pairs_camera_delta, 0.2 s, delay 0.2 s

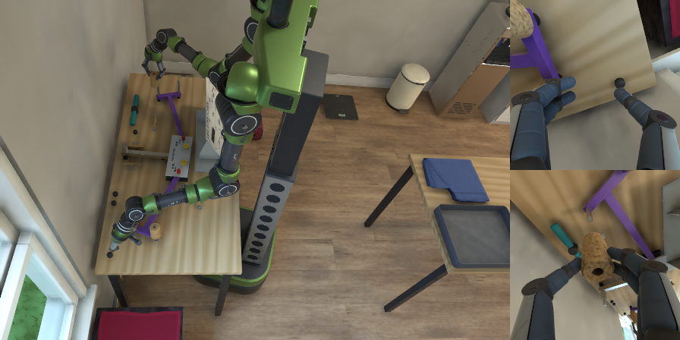R -514 -483 2015, -15 73 67, 95 30 -11, 31, tips 0 -24 144, 12 24 147, -12 25 147. L -539 289 1618, -26 44 86, -54 67 -51, 53, tips 0 36 145, 12 -34 146, -12 -35 146. Base. Camera 2446, 15 -57 -81

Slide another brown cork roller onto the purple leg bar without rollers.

R: position x=+5 y=-15 z=+11 rotation rx=+1.5 ry=+0.2 rz=-0.5 grip=-15 thumb thumb_x=+0 thumb_y=+31 thumb_z=-14 index index_x=+0 index_y=-28 index_z=-12 middle middle_x=+0 middle_y=-29 middle_z=-12 | L: position x=+0 y=+0 z=+0 rotation rx=+0.1 ry=+0.0 rz=+0.0 grip=+1 thumb thumb_x=+0 thumb_y=+1 thumb_z=+0 index index_x=+0 index_y=+0 index_z=+0 middle middle_x=+0 middle_y=+0 middle_z=+0 | base forward=+0 left=+0 turn_left=+0.0
